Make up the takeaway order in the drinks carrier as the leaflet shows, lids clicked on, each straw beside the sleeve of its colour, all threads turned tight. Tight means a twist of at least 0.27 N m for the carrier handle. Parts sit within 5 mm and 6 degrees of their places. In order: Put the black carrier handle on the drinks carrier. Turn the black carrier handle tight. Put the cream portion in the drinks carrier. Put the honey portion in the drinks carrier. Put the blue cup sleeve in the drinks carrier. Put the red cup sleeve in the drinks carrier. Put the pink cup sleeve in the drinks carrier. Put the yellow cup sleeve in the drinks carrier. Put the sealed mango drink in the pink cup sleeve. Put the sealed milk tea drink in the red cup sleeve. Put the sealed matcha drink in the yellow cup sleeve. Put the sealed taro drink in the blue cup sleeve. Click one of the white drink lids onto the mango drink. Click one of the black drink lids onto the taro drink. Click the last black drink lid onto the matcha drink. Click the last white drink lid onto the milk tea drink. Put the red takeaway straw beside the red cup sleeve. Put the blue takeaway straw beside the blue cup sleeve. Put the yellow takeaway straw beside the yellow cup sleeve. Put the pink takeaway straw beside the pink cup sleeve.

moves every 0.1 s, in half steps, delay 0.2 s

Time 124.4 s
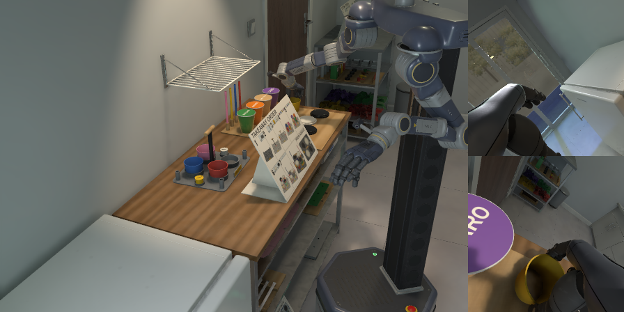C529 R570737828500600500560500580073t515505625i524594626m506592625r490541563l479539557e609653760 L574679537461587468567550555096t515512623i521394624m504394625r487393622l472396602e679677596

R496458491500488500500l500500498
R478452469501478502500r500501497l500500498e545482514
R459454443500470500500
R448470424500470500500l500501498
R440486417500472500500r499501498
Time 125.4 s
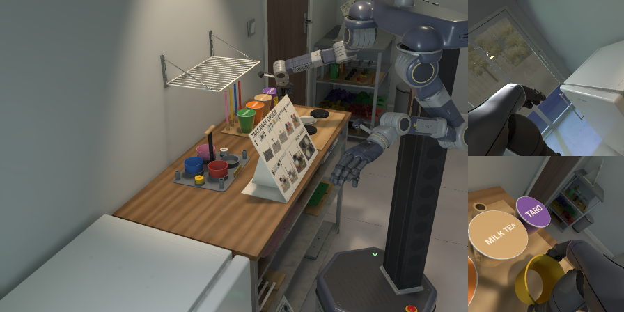C529 R552725802500600500525500597072t515505625i523593626m506592625r490542556l478541551e620651762 L574680537461587468567550555096t515512623i521394624m504394625r487393622l472396602e679677596

R463480418498464501500e497494502
R465480421500464500500e495494504
R467480423500464500500e492494503
R468480425498464501500e491492504
R469482426498464501500e486492505
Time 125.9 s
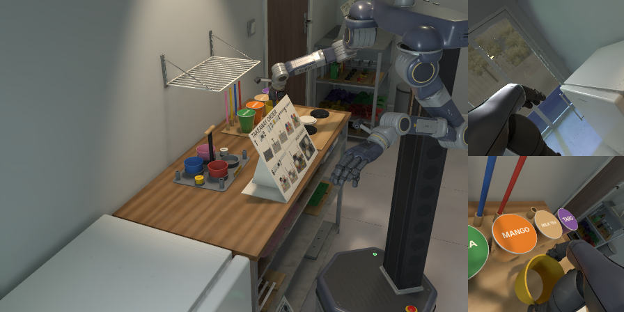C529 R540720779500600500490500599072t515505625i523593626m506592625r490542556l478541551e619650762 L574680537461587468567550555096t515512623i521394624m504394625r487393622l472396602e679677596

R469484426500464500500e481492504
R465484424500464500500e477494502
R464488423500464500500e470496499
R464494423500464500500e467496499
R461496422498464501500e463496497
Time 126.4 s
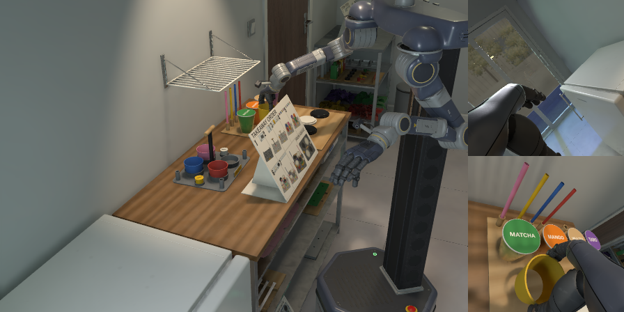C529 R530716758500600500456500590072t515505625i523593626m506592625r490542556l478541551e614648763 L574679537461587468567550555096t515512623i521394624m504394625r487393622l472396602e679677596

R460498420498464501500e458498493
R457502420500462500500e453500490
R454506420500462500500e448502486
R453508421500464500500e445502483
R451510422498464501500e443502479
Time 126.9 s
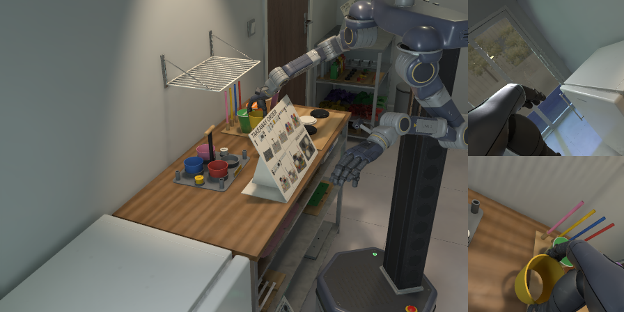C529 R519715736500600500427500569072t515505625i523593626m506591625r490542556l478541551e602647761 L574679537461587468567550555096t515512623i521394624m504394625r487393622l472396602e679677596

R449512423498464501500e444500477
R449512426501464502500e443500472
R448512429501464502500e444496471
R448514431498464501500e445494468
R448514434498464501500e447494467
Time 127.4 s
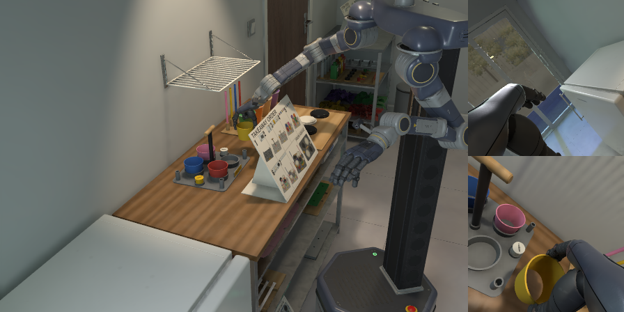C529 R504719715500600501408500539072t515505625i523593626m506591625r490542556l478541551e586647755 L574679537461587468567550555096t515512623i521394624m504394625r487393622l472396602e679677596

R451516439498464501500e451494466
R457520447498464501500e457494467
R464526454500464503500e461494467
R475528469501468502500
R485524483500476500500
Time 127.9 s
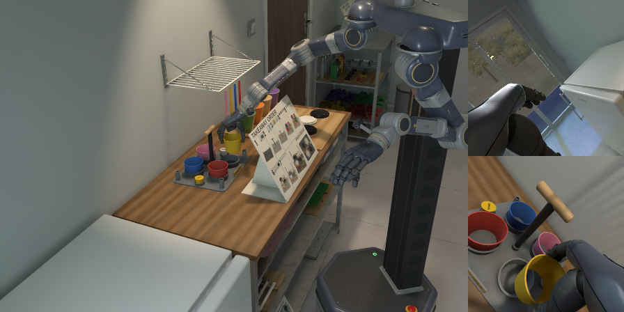C529 R490724697501600500400501505072t515505625i523593626m506591625r490542556l478541551e572645746 L574680536461587468567550555096t515512623i521394624m504394625r487393622l472396602e679677596

R495514494498486501500
R502504499
hold
R503498500
Rt499509500r500501499l500501500
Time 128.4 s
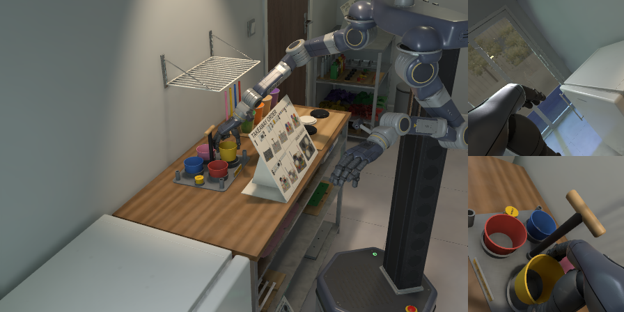C529 R486730692500600500401500485072t515505625i523593626m506591625r490542556l478541551e567645741 L574680536461587468567550555096t515512623i521394624m504394625r487393622l472396602e679676596

hold
R503498500
hold
hold
hold
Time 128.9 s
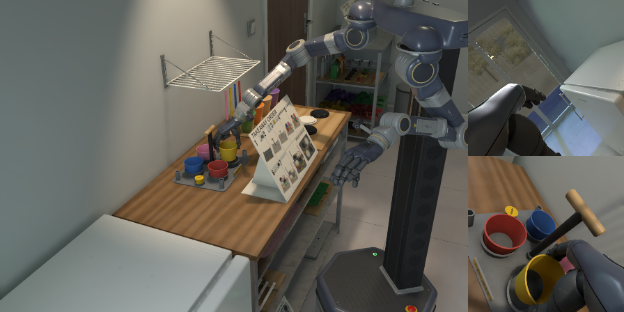C529 R486730692500600500401500486072t514505625i523593626m506591625r490543556l478542551e567645741 L574680536461587468567550555096t515512623i521394624m504394625r487393622l472396602e679677596

R506504501t502509500i500495500
R510512503
R510526503
R506536501
R502530499
R502518499
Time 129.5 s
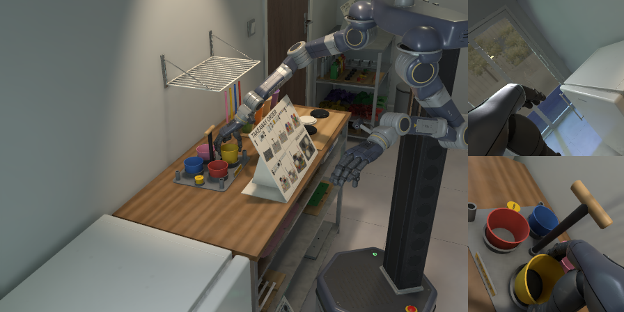C529 R487734693500600500401500486072t515505625i524592626m506591625r490543556l478542551e568647741 L574680536461587468567550555096t515512623i521394624m504394625r487393622l472396602e679677596

R502506499
hold
hold
Rt500507501i500497501m500497500
Rt500502500i500499500m500499500
Rt500499500i500501500m500501500
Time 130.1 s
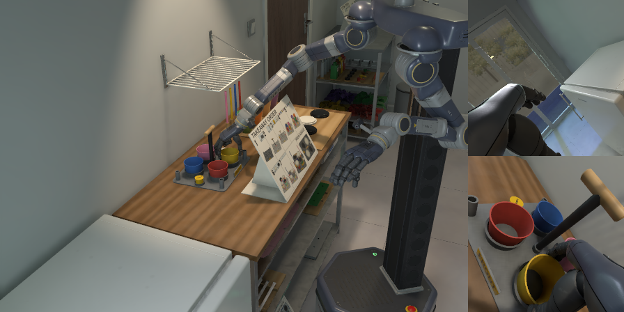C529 R487738693500600500401500486072t515505625i524592626m506591625r490543556l478542551e568650739 L574680536461587468567550555096t515512623i521394624m504394625r487393622l472396602e679677596

Rt500498500i500502500m500502500
Rt500497500i500503500m500504500
Rt500496500i500504500m500505500
Rt500489499i499507500m500510500r500498504l500498504
Ri500505500r500499503l500499503
Ri500504500r500498507l501498506
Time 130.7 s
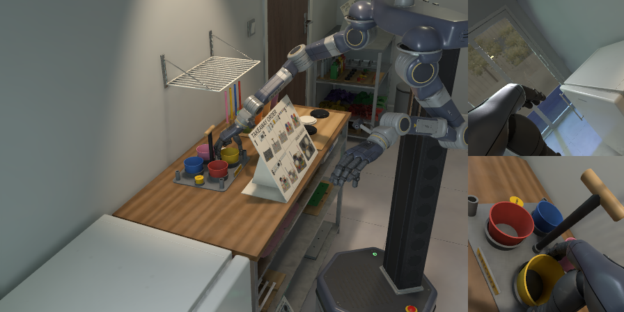C529 R487738693500600500401500486080t515501625i524596626m506596625r490543556l478542551e568650739 L574680536461587468567550555096t515512623i521394624m504394625r487393622l472396602e679677596

Rr500499504l501500503
R502496499l500500503
R503480500r500500502l500500502
R503462500r500500502e498476514
R502446503498502501500r500500502e498468521
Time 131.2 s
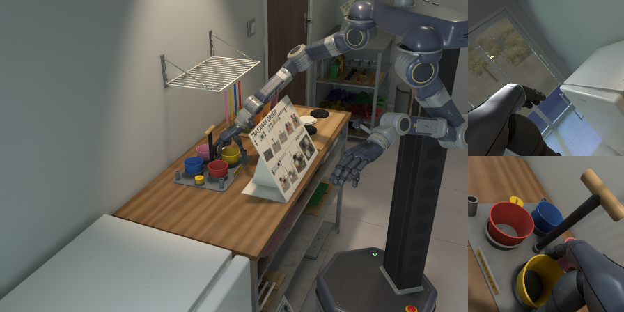C529 R487738693500600500401500486096t515491624i524602626m507603625r490540562l478540557e568650739 L574680536461587468567550555096t515512623i521394624m504394625r487393622l472396602e679677596

R508442514r500500502l501500501
R521454549493506500500
R533472583490508500500
R539488598491508501500e561478557
R540494600491508501500e559472551
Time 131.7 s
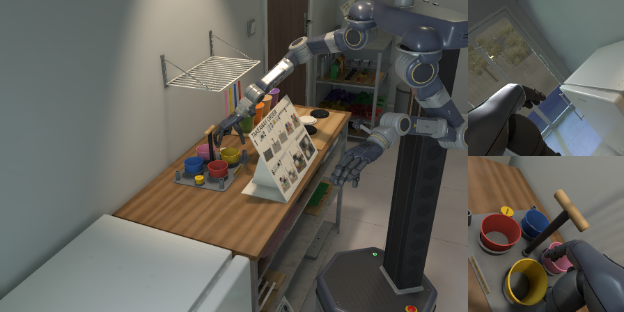C529 R489725698499600497401499488096t515491624i524601626m507603625r490540565l479540559e572643748 L574680536461587468567550555096t515512623i521394624m504394625r487393622l472396602e679677596

R539492598491508501500e557468545
R536486597492508503500
R534480599492508503500
R534476599491510504500
R534474599492510506500
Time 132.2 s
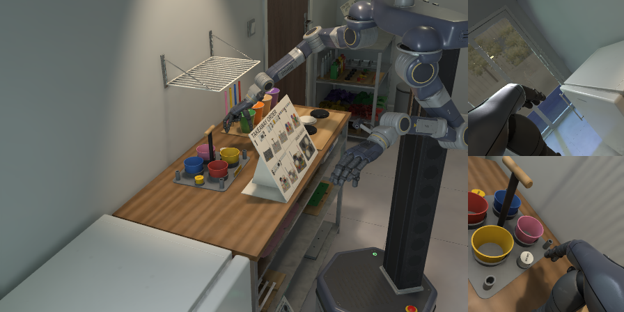C529 R499722725497599489400496496096t515491624i524601626m507603625r490540566l479540559e589635762 L574679537461587468567550555096t515512623i521394624m504394625r487393622l472396602e679677596

R533476597492510506500
R531482598492510506500
R533490600492510506500
R533494600492510506500e553548489
R534496599494510505500e538538487
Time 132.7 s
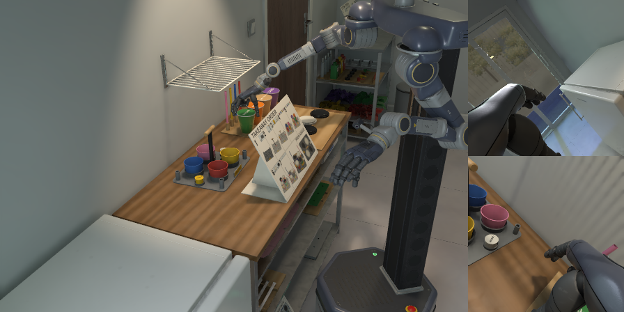C529 R507716753490598482401491507096t515491624i524601626m507603625r490540566l479540559e609636767 L574679537461587468567550555096t515512623i521394624m504394625r487393622l472396602e679677596

R534492599494510505500e526532488
R534490599494508505500e515524489
R537488599495508506500e504514492
R535492593495510506500e494510495
R523512570494510505500
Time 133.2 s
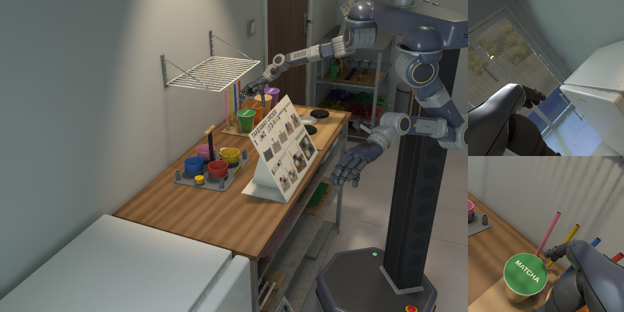C529 R516714781483595476402487517096t515491624i524601626m507603625r490540566l479540559e619646764 L574680537461587468567550555096t515512623i521394624m504394625r487393622l472396602e679677596

R513532542494508505500
R506524518498506504500
hold
R502498499
hold
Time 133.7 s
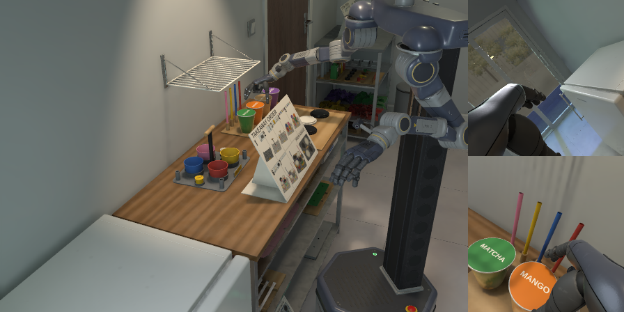C529 R521718798476593472405483526096t515491624i524601626m507603625r490540566l479540559e615651761 L574679537461587468567550555096t515512623i521394624m504394625r487393622l472396602e679677596

Rt500498500i497503499m498506499
Rt500496499
Rt500496499i498503499m498505499
Rt499495498i500503499m499503500
Rt499495498i500503499
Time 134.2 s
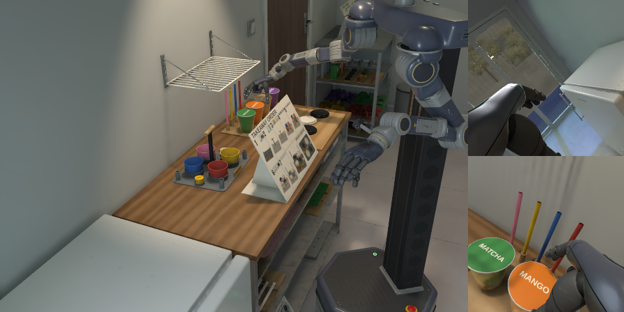C529 R521718798476593472405483526096t515489623i521603625m505608625r490540566l479540559e615651761 L574679537461587468567550555096t515512623i521394624m504394625r487393622l472396602e679677596

Ri500503499m500502500
Rt500499500i500503499
Ri500503499
hold
hold
hold
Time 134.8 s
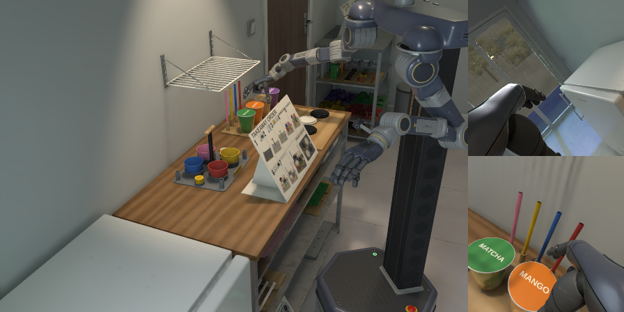C529 R521718798476593472405483526096t514483621i521609623m504612625r490540566l479540559e615651761 L574679537461587468567550555096t515512623i521394624m504394625r487393622l472396602e679677596

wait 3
R497524490
R491548484500500497500
R492546486
R496532491500500500500
R498516494
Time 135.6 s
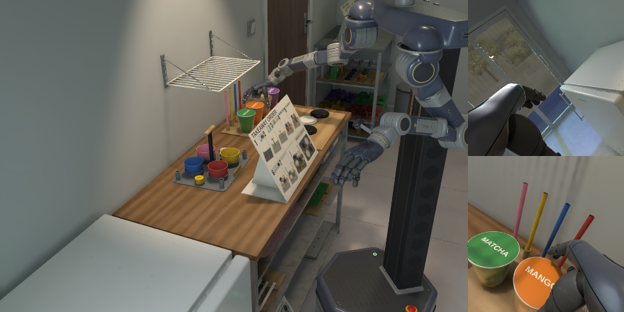C529 R520725796477593472405484526096t514483621i521610623m504612625r490540566l479540559e612654760 L575679537461587468567550555096t515512623i521394624m504394625r487393622l472396602e679677596

R500502497
hold
hold
Rt501508503i503492503m502491501
Rt501516503i503485503m502483501
Ri502488502
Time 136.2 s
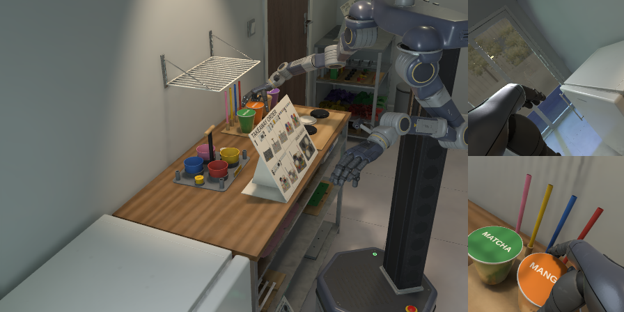C529 R519728795477593472405484526096t514483621i521610623m504612625r490540566l479540559e609656758 L574679537461587468567550555096t515512623i521394624m504394625r487393622l472396602e679677596

Rt501501501i500501500m501488500
Rt501506504i499496502m500501500
Rt500517505i499487503m500496500r500500499l500500499
Rt500528504i499479503m500490499r500500497l500500497
Rt500536503i499477503m500485499
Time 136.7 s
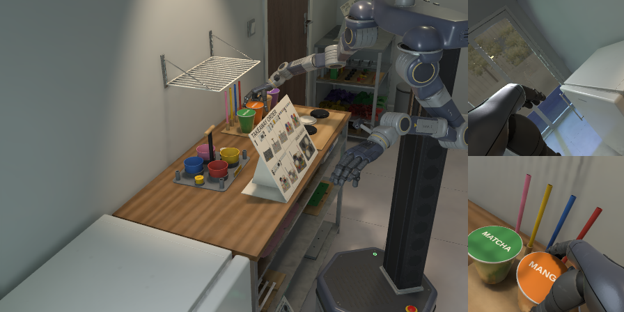C529 R519728796477593472405484526096t515489623i524606624m506596626r490540566l479540559e609656758 L575679537461587468567550555096t515512623i521394624m504394625r487393622l472396602e679677596

Ri499477503m500485499r500500497
Rt501527502i499476503m500484499r500500497l501501498
Rl501501498
Rr500500497l501501498
Ri498476503l500500498
Rr500501497l500500498
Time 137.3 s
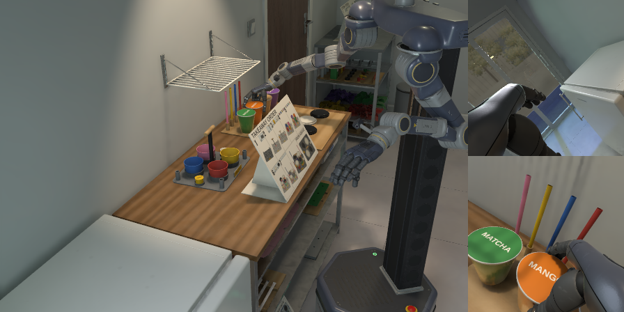C529 R519728796477593472405484526084t514499626i525602625m506594625r490540561l479541555e609656758 L574679537461587468567550555096t515512623i521394624m504394625r487393622l472396602e679677596

hold
Rt502525502r500501498l500501498
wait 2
R502472499r500501499
R500442500500504500500e536470523
R495410504500510500500
R494392499500514500500
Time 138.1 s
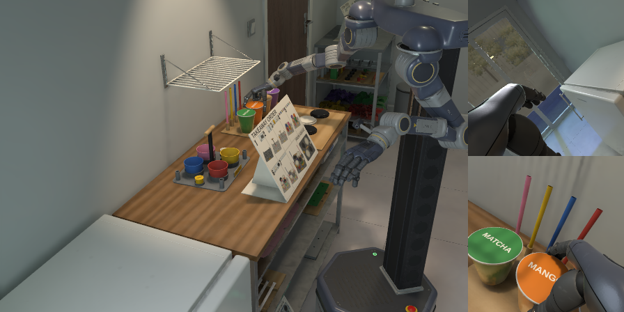C529 R519727795477593472405484526084t514498625i525601625m506593626r490541557l478542551e610655758 L574680537461587468567550555096t515512623i521394624m504394625r487393622l472396602e679677596

R493388483500516500500
R492400461500516500500e541422530
R491430433500510500500e532422524
R495458407e522432516
R499482392498496501500e508444511
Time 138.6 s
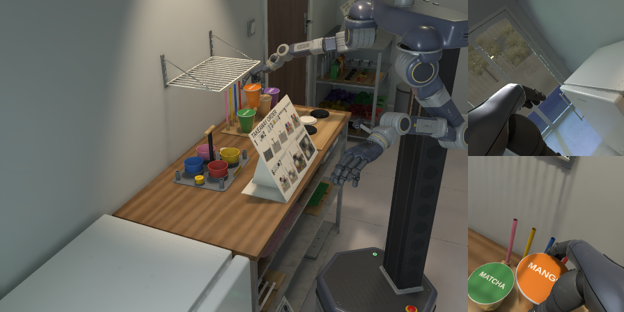C529 R517701792474594476409484538084t514498625i524601625m506593626r490542556l478542551e624638767 L574679537461587468567550555096t515512623i521394624m504394625r487393622l472396602e679677596

R500498391498490501500e494448509
R501508393498488501500e479450508
R502512397498488501500t502524502i498476503r499501499e460444507
R502512414497488500500e455448506
R502508432499490498500e481498501 Le501496502
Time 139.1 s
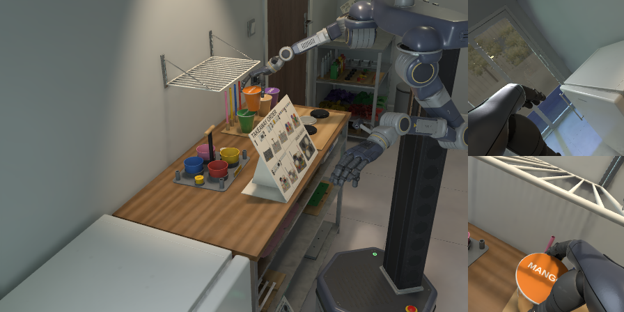C529 R516697765475593475407484534084t514498625i524601625m506593626r490542556l478542551e624621770 L574680537461587468567550555096t515512623i521394624m504394625r487393622l472396602e679677596

R502508442500492500500
R503508439498492501500
R500510421500488500500
R493514401501484502500
R479512399501484502500
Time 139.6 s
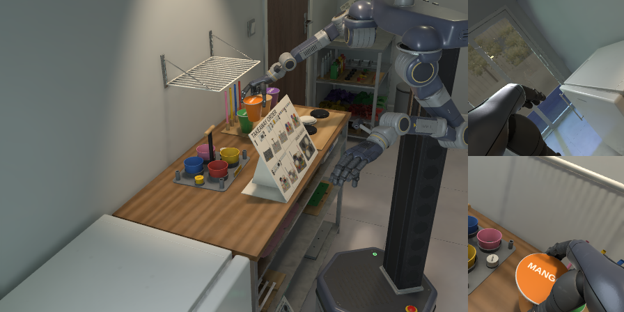C529 R516702745478593472404485525084t514498625i524601625m506593626r490543556l478542551e621623770 L574679537461587468567550555096t515512623i521394624m504394625r487393622l472396602e679676596

R460508410500490500500
R431502439500504500500
R409500462501518502500
R403504471501528502500t501523502m500486499
R405512470500534500500
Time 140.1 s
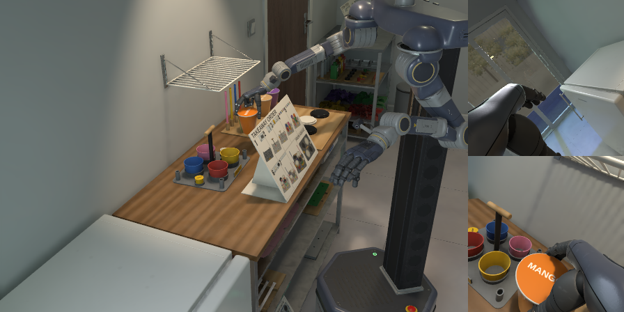C529 R506705722480593470403484516084t514498625i524601625m506593626r490543556l478542551e612644764 L574680536461587468567550555096t515512623i521394624m504394625r487393622l472396602e679676596

R407516466500536500500e410554430
R407516461501534502500e404532429
R408514455502530503500e403514427
R414512453502524503500e406498428
R428506456501518502500e419488435
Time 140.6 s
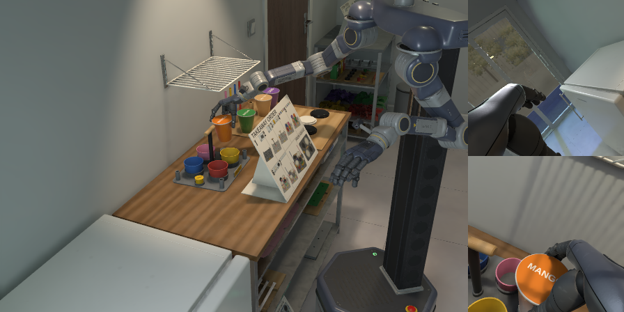C529 R478710713473594477412485544084t514497625i524600625m506592626r490543556l478542551e588661746 L574680537461587468567550555096t515512623i521394624m504394625r487393622l472396602e679677596

R447498464500510503500e439484450
R474494482500504503500
R495492496
hold
R501492502501500502500
